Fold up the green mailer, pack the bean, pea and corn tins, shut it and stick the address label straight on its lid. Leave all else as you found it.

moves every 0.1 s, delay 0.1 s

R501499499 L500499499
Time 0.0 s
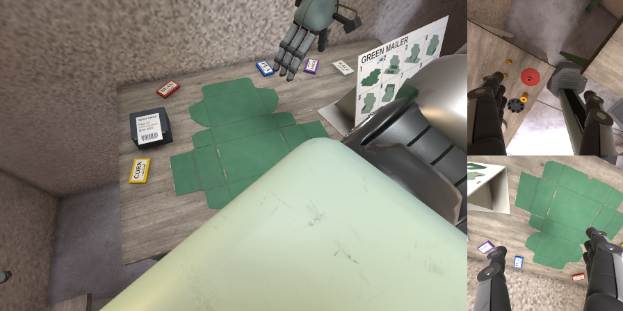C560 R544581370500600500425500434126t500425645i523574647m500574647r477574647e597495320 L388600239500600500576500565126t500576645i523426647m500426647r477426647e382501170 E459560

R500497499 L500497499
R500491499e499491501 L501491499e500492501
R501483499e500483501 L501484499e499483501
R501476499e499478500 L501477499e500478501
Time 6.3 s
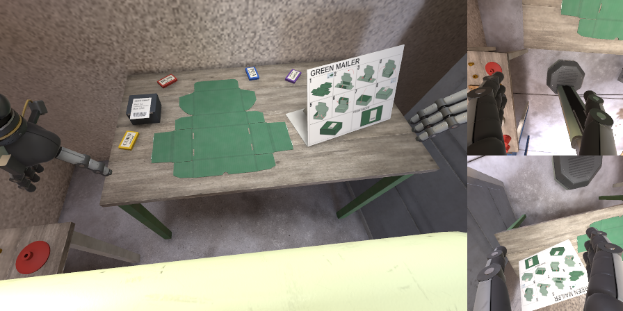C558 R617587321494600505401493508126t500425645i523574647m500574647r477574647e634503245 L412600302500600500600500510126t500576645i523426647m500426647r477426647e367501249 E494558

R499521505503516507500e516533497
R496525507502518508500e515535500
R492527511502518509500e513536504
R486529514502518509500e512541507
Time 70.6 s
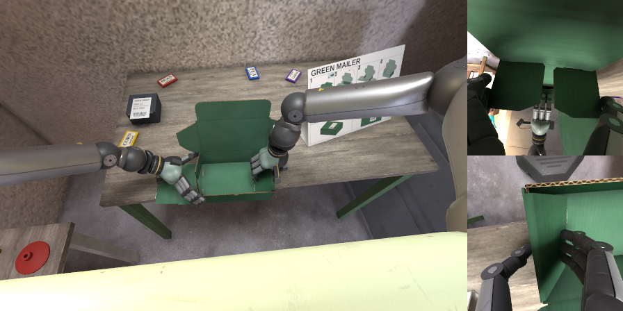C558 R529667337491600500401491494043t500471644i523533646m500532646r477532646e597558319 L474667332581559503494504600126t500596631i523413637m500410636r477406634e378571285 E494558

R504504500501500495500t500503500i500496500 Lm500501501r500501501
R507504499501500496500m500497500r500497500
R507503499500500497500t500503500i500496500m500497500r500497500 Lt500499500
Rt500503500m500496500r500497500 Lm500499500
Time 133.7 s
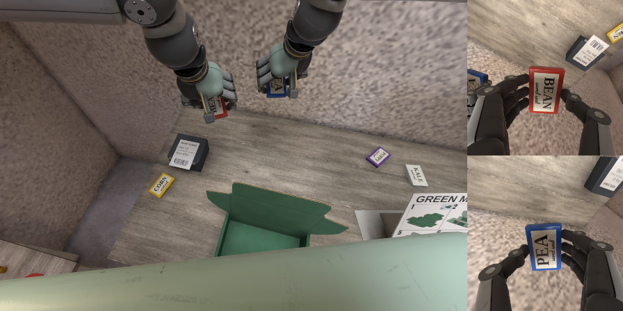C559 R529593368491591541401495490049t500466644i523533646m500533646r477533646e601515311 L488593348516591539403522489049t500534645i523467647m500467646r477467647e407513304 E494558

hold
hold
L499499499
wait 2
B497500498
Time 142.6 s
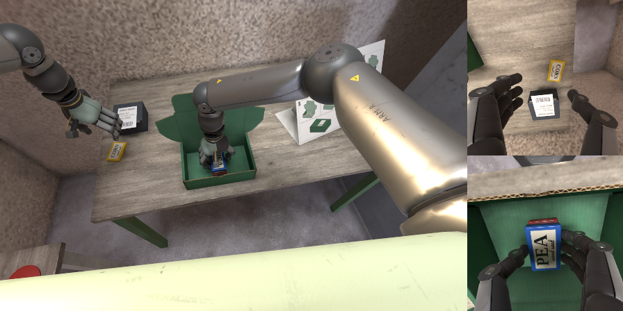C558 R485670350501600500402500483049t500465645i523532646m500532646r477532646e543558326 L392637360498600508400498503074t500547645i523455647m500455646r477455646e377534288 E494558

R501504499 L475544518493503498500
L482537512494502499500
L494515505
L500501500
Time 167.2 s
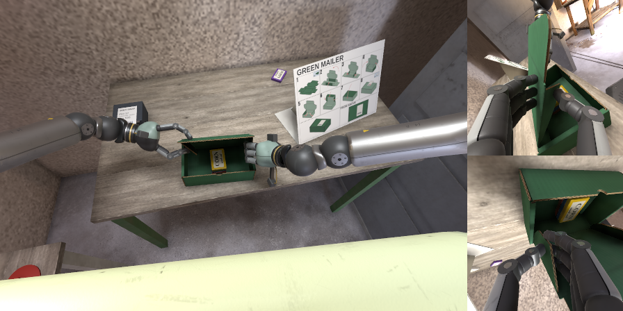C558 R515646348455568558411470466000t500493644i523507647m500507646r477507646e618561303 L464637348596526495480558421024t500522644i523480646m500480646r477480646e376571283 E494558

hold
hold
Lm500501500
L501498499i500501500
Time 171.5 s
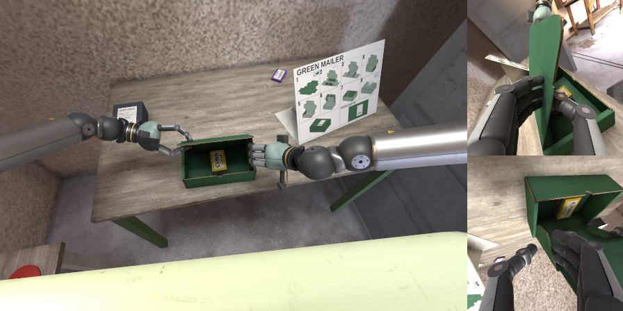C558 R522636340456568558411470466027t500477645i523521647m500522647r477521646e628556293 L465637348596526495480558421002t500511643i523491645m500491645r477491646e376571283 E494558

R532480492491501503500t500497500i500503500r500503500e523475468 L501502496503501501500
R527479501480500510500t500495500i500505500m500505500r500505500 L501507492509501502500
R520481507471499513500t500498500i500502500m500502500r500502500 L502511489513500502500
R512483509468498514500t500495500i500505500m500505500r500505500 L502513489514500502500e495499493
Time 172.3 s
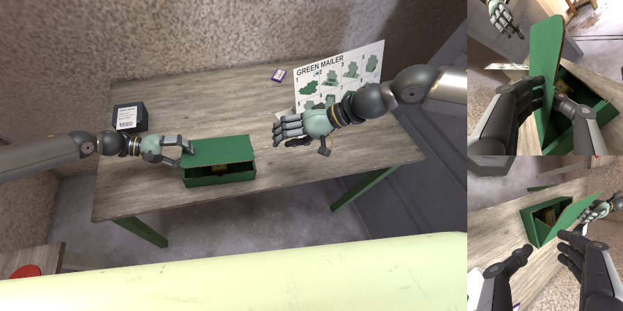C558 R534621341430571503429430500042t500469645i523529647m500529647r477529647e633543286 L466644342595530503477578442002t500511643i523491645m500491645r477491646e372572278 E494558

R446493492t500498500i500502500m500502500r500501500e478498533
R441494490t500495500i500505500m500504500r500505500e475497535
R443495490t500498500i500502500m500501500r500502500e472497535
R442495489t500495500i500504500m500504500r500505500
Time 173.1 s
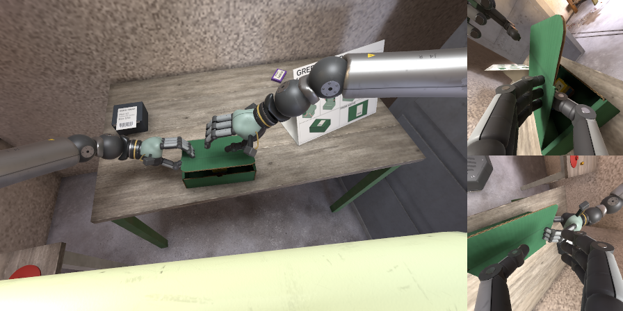C558 R487618334430571501429430501054t500463645i523535647m500535647r477535646e610543312 L466645341595530504478579443002t500511643i523491645m500491645r477490646e372572277 E494558

R453500488e458502522
R468510484t500498500i500502500m500502500r500502500e471509514 Le501503501
R485512487e487511506
Rm500501500e495506502
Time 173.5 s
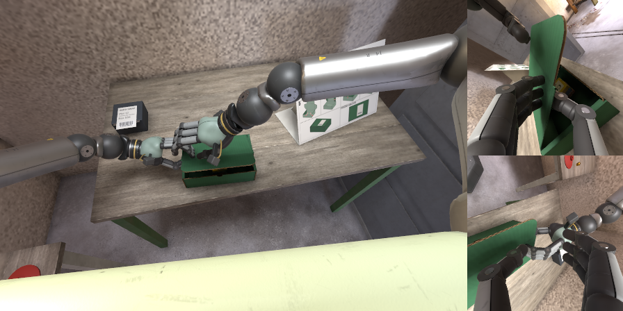C558 R470620329430571501429430501058t500462645i523537647m500537647r477537646e593545322 L466645341595530504478579443002t500511643i523491645m500491645r477490646e373572277 E494558

R502501498
hold
R501499499
hold
R501501498 L502499500500501501500
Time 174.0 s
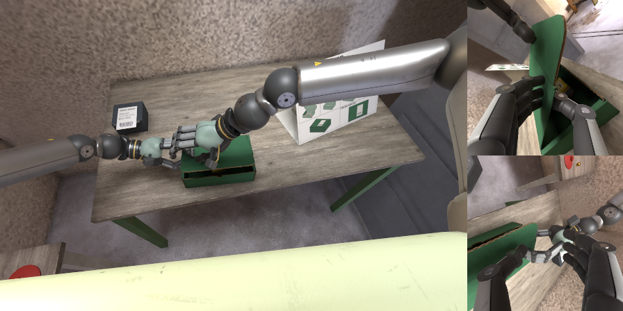C558 R469621328430571501429430501059t500461645i523537647m500537647r477538646e592546322 L466645341595530504478579443002t500511643i523491645m500491645r477490646e372572277 E494558

R502506493501503501500 L502497501499504501500
R503513489502506501500 L501495503498506502500
R503518487505506502500 L501496502
R504519487508505502500t500498500e503519497 L501497500500502501500
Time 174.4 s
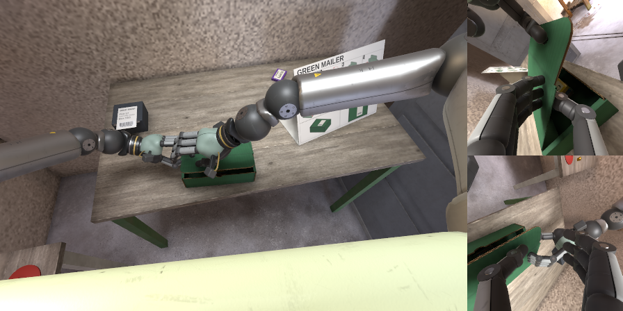C558 R469624326429570507430429503057t500463645i523537647m500537647r477538646e592549322 L466644342595532499473578443002t500511644i523492645m500491645r477490646e374571279 E494558

R504521487513500503500t500496500e505522495 L501497499500501500500
R503522488518495503500t500493500
R503524492521493502500t500491501 Li500508496r500516493
R503525495524493501500t500489501
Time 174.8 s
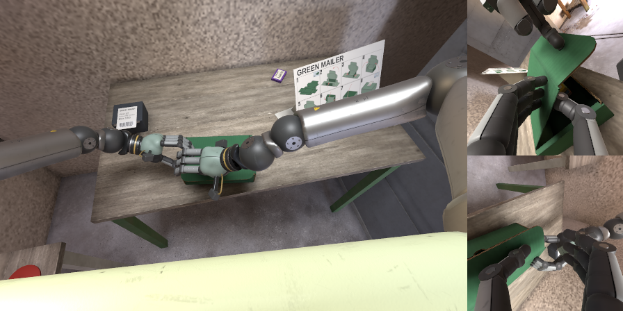C558 R470634322425562522434427481053t500467644i523537647m500537647r477538646e595562319 L466644341595532498472578444002t500512644i523495644m500492645r477489646e374571281 E494558

R503525499525492499500t500488501
R502524502525491497500t500487501e496523495
R500522506524491495500t500486501
R500520509521491494500t500486501 L500499498500500501500
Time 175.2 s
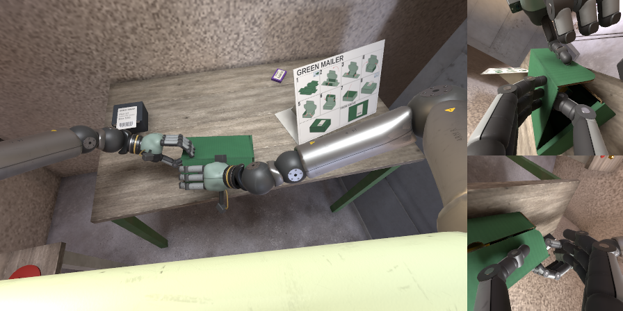C558 R470642322423555533436440452055t500464644i523537647m500537647r477538646e595570317 L466644342595532498473578444002t500512644i523494644m500492645r477490646e374571281 E494558

R500516506513494496500t500487501 L500504495505501503500
R501513502505498499500 L501510492510502506500
R502511499 L503512491512503507500
R502510498 L503513491512502507500t500474484i500512494r500513494
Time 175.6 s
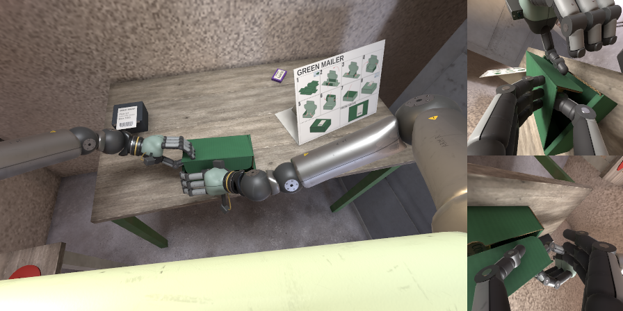C558 R470648324424554536437451439063t500457645i523537647m500537647r477538646e592575316 L467646341593536500468582452002t500512644i523492645m500492645r477492646e374570280 E494558

R501509498t500495500 L502515490513502508500e499494502
R501508498t500498500 L501515490512502508500e499495501
R501506499501500500500t500499500 L501509493507502505500
Rt500501500
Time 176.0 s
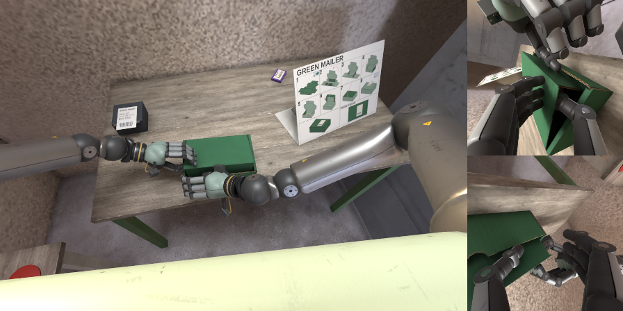C558 R470652323424553537437452439064t500456645i523537647m500537647r477538646e591579315 L467652339590544505460586470003t500512644i523491644m500492645r477492645e373568280 E494558

hold
Rt500500501
Rt500500501
R499502498 Lt500473484i500513495m500513494r500511495
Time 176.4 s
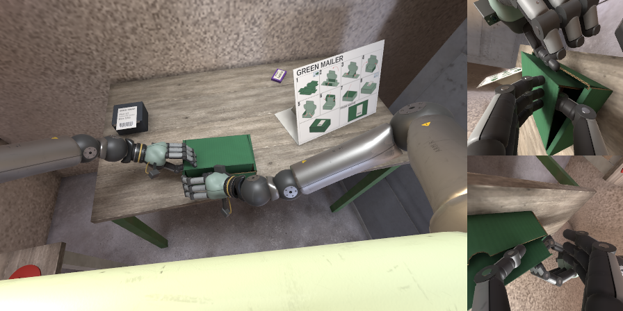C558 R470652323424554537436452439062t500458645i523537647m500537647r477538646e591579315 L467652339590544505460586470003t500512644i523491644m500492644r477492645e373568280 E494558

R499501493t500500501 L501501497500500501500
R501499489498500501500t500501500i500499500m500499500r500499500e504506495 L502500499500500500500
R505493489493503501500
R510485493487507501500t500509499i500496500m500495500r500496500 L501499500
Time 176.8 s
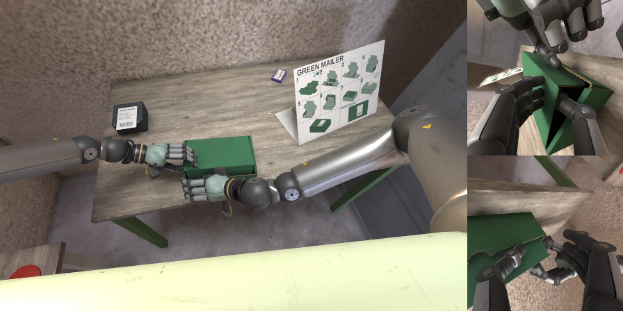C558 R471650320425555537435450443062t500458645i523537647m500537647r477537646e594579314 L468652338591542505461587469003t500512644i523491644m500492644r477492645e373569280 E494558

R516476500479511502500t500518497i500491499m500491499r500492499
R519471507474514501500t500520496i500489498m500489498r500489498e517462506
R520469511472515500500t500499500i500499500m500499500r500499500e513457507
R520472515473515500500t500496502i500500501m500499501r500500501e511458505
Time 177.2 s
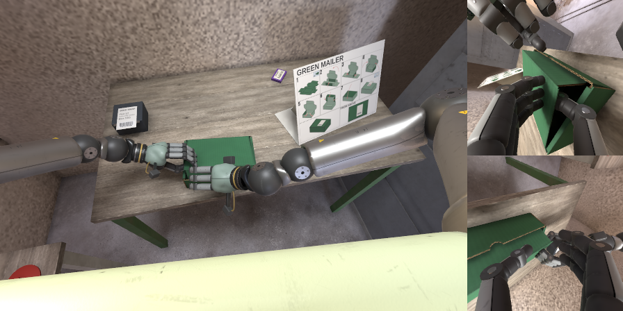C558 R477641321430564530429435472038t500473643i523529645m500529646r477529645e599570315 L467652339590543504461587469003t500512644i523491644m500492644r477492645e373568280 E494558

R519483528476514497500t500498502i500501501m500500501r500501501e504462507
R517494543480512495500t500501501e495471508
R514502551483509493500t500501500i500499500m500499500r500499500e489481509
R512506550486508493500t500506499i500496500m500496500r500497500e484488510
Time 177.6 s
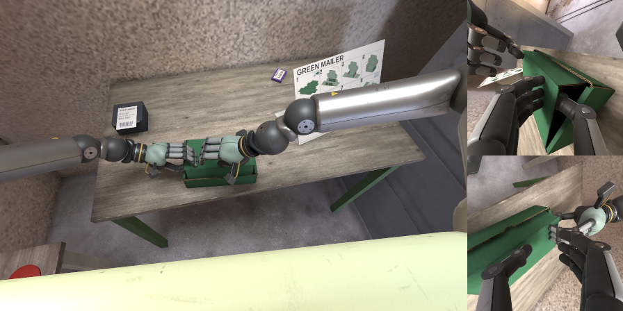C558 R486636335438576519424436508042t500469645i523530647m500529647r477531646e601555317 L468651339590543505461587469003t500512644i523491644m500492644r477492645e373568280 E494558

R507509528492505496500t500501500i500499500m500499500r500499500e487497507 L501500500501500501500
R503510506t500503500i500499500m500499500e493503503 L501499499t500472483i500512496
R502511495500500500500t500499500m500501500r500499500
R502511494 Lt500474485i500510496m500512495r500510496
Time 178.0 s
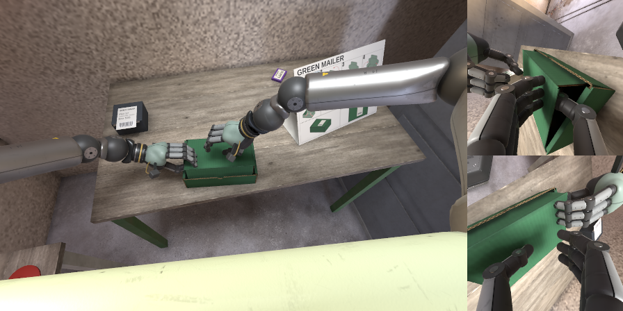C558 R488641345443581514421441519038t500472645i523528647m500527647r477529646e597553319 L468652338590542505461587469002t500512644i523492644m500492644r477492645e373568279 E494558

R501507496 L501499499t500478488i500508497m500509496r500508497
R500502499 L501498500t500484492i500506498m500506497r500505498
Lt500495497i500502499m500502499r500502499
L502497500t500501500i500499500m500499500r500500499
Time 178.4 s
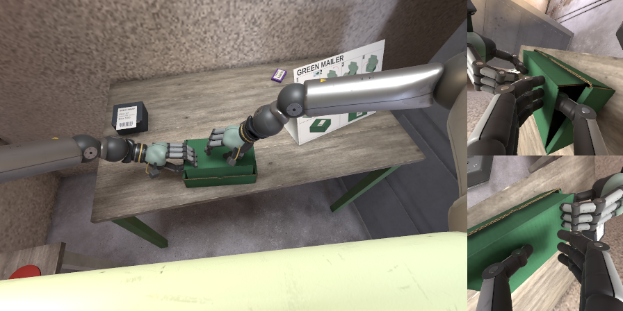C558 R488643344443581514421441519039t500471645i523528647m500528647r477528646e597554319 L468651338590543505460587469004t500513644i523491644m500491644r477491646e373568280 E494558

L502497500r500499500
L502497500
L502497500t500499499m500499500
Rt500499501 Lt500500499i500498500m500498500r500498500
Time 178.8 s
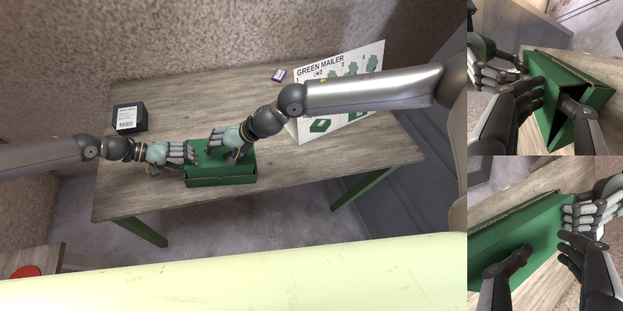C558 R488643344443581514421441519039t500471644i523528647m500528647r477528646e597554319 L468651339590543505460586470007t500516645i523491644m500491645r477491645e373568280 E494558

L501497500t500503499i500494501m500494500r500494500
L499497499t500505499i500492501m500492501r500491500
Rt500498501 L494497498t500505499i500492502m500492502r500491501
L488498497t500504499
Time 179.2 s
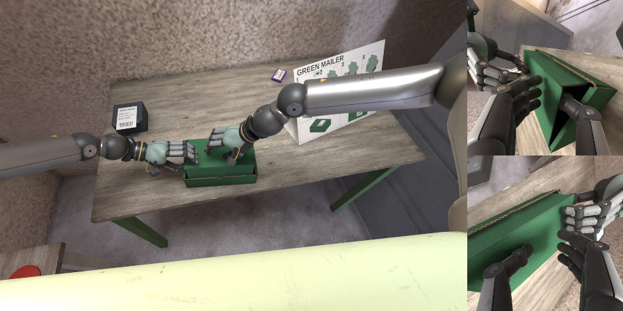C558 R488643344443581514421441519038t500472645i523528647m500528647r477528646e597554319 L467650339590543505460587470020t500522645i523484645m500484645r477484646e372567279 E494558

L485499497i500496501m500496501
Rt500497500 L484499497
L480498497
R501501498 L476496496t500498500
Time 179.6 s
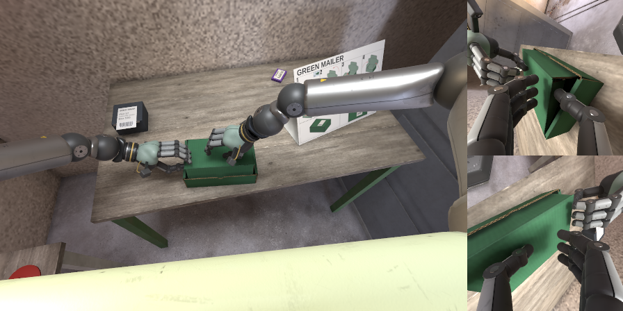C558 R488643344443581514421441519039t500471645i523528647m500528647r477528646e597554319 L461650338590543505460587470026t500524644i523480646m500481646r477481646e370566277 E494558

R500507493t500497500 L476489496
R499513489 L476482496
R499514489t500496501 L478479496
R500514491 L479479496
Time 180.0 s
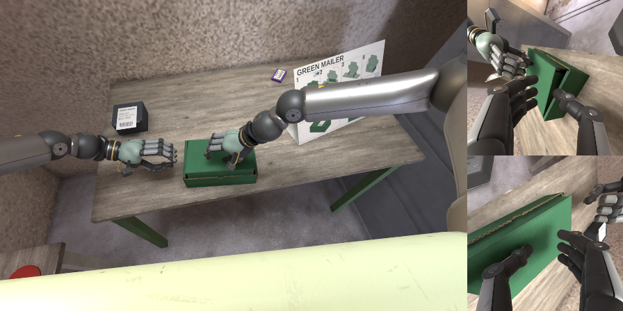C558 R488646342443581514421441519039t500471645i523528647m500528647r477528646e597556319 L450644337590544505460586470025t500523644i523480646m500480646r477481646e366562272 E494558

R500512494 L488487497
R500511497500500500500 L496495499
R500511498
R500510499
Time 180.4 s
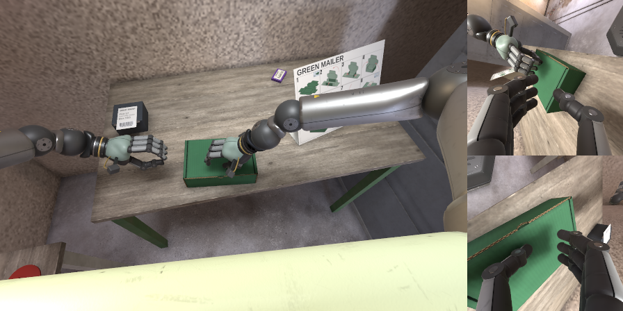C558 R488652340443581514421441519040t500470645i523528647m500528647r477528646e596560319 L445640337590544505460586470024t500522644i523480646m500480646r477481646e364559268 E494558

R500507499
L501500499
R499505500t500494502
Rt500493502
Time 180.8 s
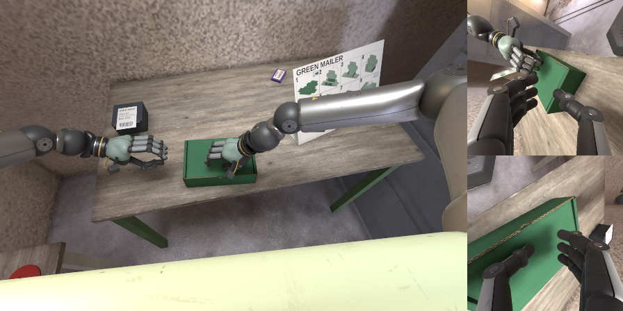C558 R488653340444581514421442519036t500474644i523528647m500528647r477528646e595561320 L445640337590544505460586470024t500522644i523480646m500480646r477481646e364559269 E494558

Rt500492502
Rt500491503
Rt500490503 L500499500
hold
Rt500489503
Rt500489503 L500499500
Rt500488503
Rt500488503
R501496498t500487503e501496500 L489500506502492500500r500499500e495498491
R504479497e508485499 L471499517505479501500
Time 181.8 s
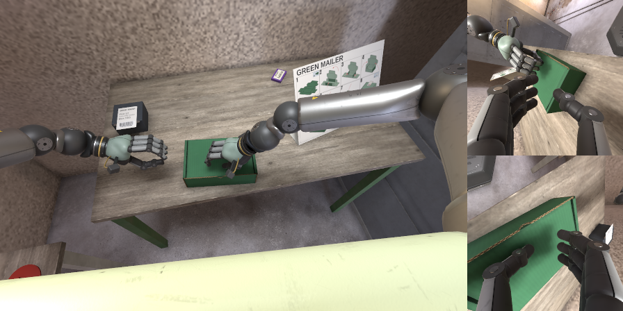C558 R487652340444581514421442519038t500472645i523528647m500528647r477528646e595560320 L444640338590544506460587470024t500522644i523480646m500480646r477481646e363558267 E494558

R517466497t500486501i500503500m500503500r500503500 L458498522508470502500i500499500m500499500
R535464498t500498499m500504500 L454497523509466502500r500499500
R550473500500501500500t500502498i500504500m500505500r500505500 L456497523509466502500
R557480504t500503498i500506500m500506500r500506500e544484469 L458497525509467502500
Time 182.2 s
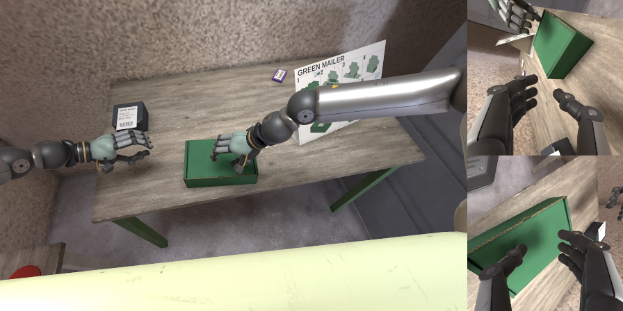C558 R496641339443581514421442519052t500460647i523530647m500530647r477530646e606553315 L429640347579543544471589464025t500522644i523480646m500480646r477480646e359559253 E494558

R559484506499501501500t500499499i500507500m500507500r500507500e543485464 L457498528509466502500t500501500i500499500m500499500r500499500
R560484506t500496499i500508500m500507500r500507500e540487461 L455499529509465502500
R557483505500501500500t500498500i500503500m500503500r500503500e534489460 L457499527509466502500m500499500r500499500
R558484504t500496500i500504500m500504500r500504500 L457500526509466503500
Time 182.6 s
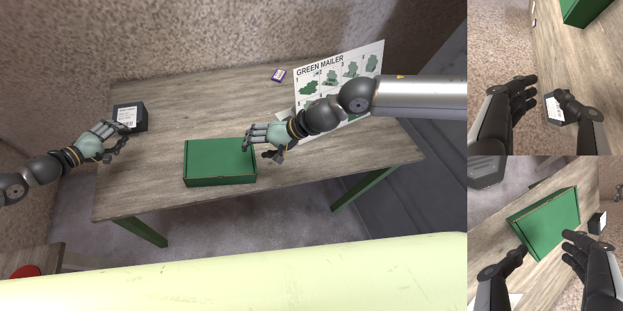C558 R524632342443581515422441521059t500461645i523538647m500537647r477537646e628545294 L406639362540535584489593466026t500523644i523479646m500479646r477479646e357562248 E494558

R559484504500501499500t500498500 L466499520507473502500
R559484505t500494500i500506500m500506500r500506500 L486499509
R545486504500501500500t500492500i500508500m500508500r500508500 L498500502501496500500
R521493501t500492500i500508500m500508500r500508500
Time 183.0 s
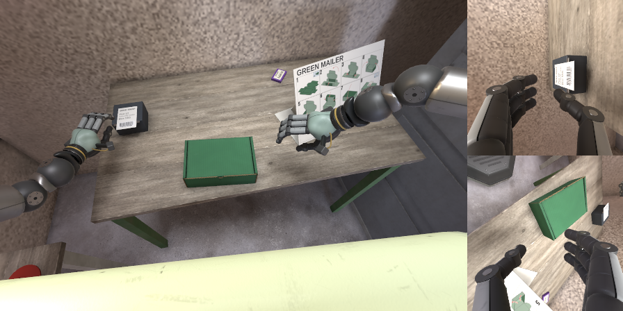C558 R549626344444581516422441522066t500457645i523541647m500541647r477541646e638544277 L394639370513529595497596471027t500523644i523478646m500478646r477478646e359566251 E494558

R503499499 L500500499
hold
Ri500501500r500501500
hold
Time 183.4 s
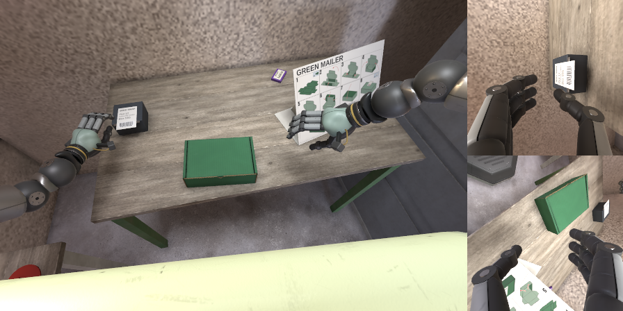C558 R552625344443581516422441522079t500451645i523548647m500548647r477548646e638544276 L394639370512529595497596471027t500523644i523478646m500478646r477478646e359567251 E494558

hold
R501499499 L501498498
L501499498
hold
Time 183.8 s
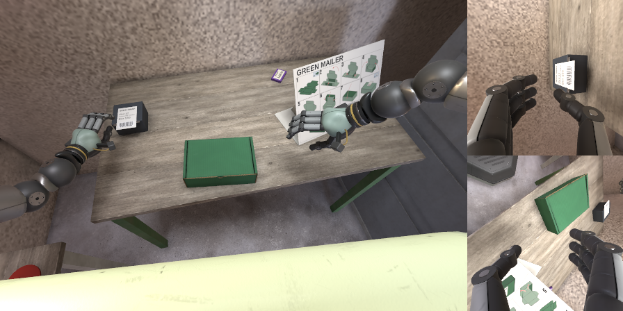C558 R552625344444581516422441522079t500451645i523548647m500548647r477548646e638544276 L394639370512529595497596471027t500523644i523478646m500478646r477478646e359567251 E494558

hold
hold
L502516502
L503534506i500501500m500501500r500501500
L504542509t500498500e516526524
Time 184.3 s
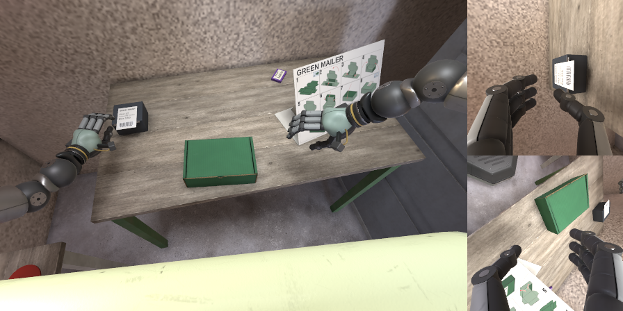C558 R552625344444581516422441522079t500451645i523548647m500548647r477548646e638544277 L394644371512529595497596471027t500523644i523478646m500478646r477478646e361571255 E494558

L503539511t500500501
L503528515t500499500
L503516518500500501500t500498500i500501500m500502500r500501500
L503508520t500498500i500502500r500502500
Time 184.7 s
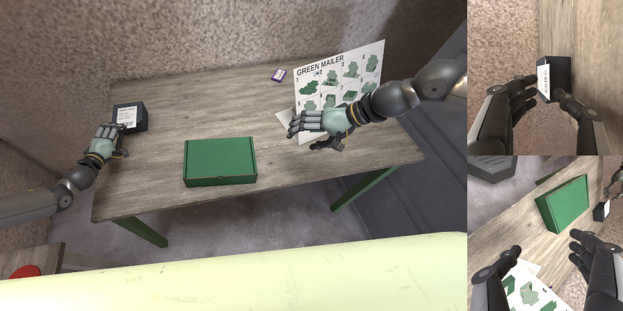C558 R552625344444581516422441522079t500451645i523548647m500548647r477548646e638544276 L396659377512529595497596471026t500523645i523479646m500479646r477479646e368581263 E494558

L503505519t500497500i500501500m500501500r500501500
L502502512t500499500m500501500
Lt500499500
hold
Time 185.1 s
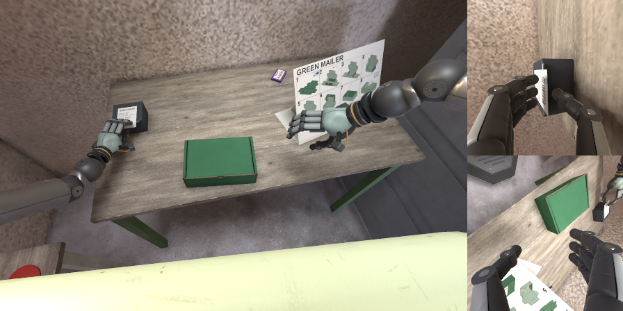C558 R552625344444581516422441522079t500451645i523548647m500548647r477548646e638544276 L397661383512529595496596471022t500520645i523480646m500481646r477481646e371583267 E494558

Lt500499500i500501500m500501500r500501500
Lt500496500i500504500m500504500r500504500
hold
Lt500496500i500504500m500504500r500504500
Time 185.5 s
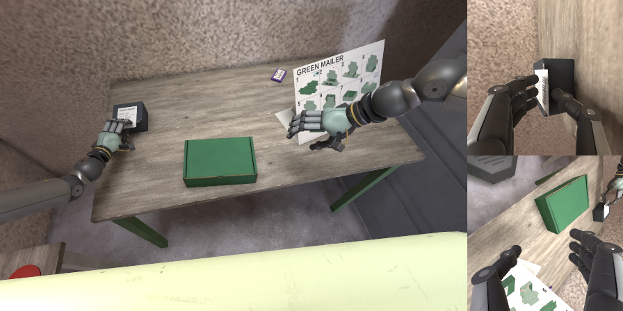C558 R552625344444581516422441522079t500451645i523548647m500548647r477548646e638544276 L397661384512529595496596471020t500520645i523481646m500482646r477481646e371583267 E494558

Lt500496500i500504500m500505500r500504500
Lt500496500i500504500r500504500
Lt500496500i500504500m500505500r500504500
Lt500496500i500504500m500505500r500504500
